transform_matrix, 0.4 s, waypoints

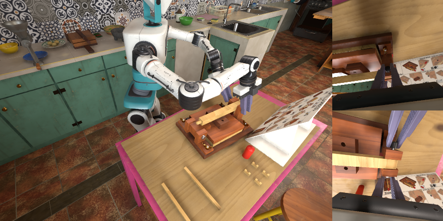R 574 -302 135, 28 -4 -96, 81 54 21, 20. L 511 -202 126, 39 -59 -71, 83 55 1, 19. Base. Camera 200 -920 678, -4 73 -68, 100 7 1
right matrix: -0.512 0.812 0.278 0.574 0.839 0.543 -0.041 -0.302 -0.185 0.212 -0.960 0.135; gripper: 0.020
left matrix: -0.388 0.835 0.391 0.511 0.595 0.550 -0.585 -0.202 -0.704 0.006 -0.710 0.126; gripper: 0.019
base: 0.000 0.000 0.000

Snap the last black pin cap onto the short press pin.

right matrix: -0.512 0.812 0.278 0.572 0.838 0.543 -0.043 -0.301 -0.186 0.211 -0.960 0.135; gripper: 0.000
left matrix: -0.386 0.834 0.393 0.512 0.593 0.551 -0.587 -0.204 -0.706 0.006 -0.708 0.127; gripper: 0.000
